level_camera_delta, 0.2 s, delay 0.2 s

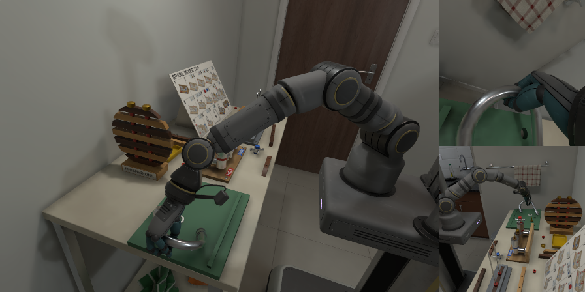R -82 441 327, 5 100 -3, -71 1 -70, 0, tips 12 35 104, 21 40 105, 5 44 104. Base. Camera 493, 3 49 87, 100 -6 0

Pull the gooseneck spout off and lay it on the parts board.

R497523497499500501501t501502499i499497499m500500500 B500500500
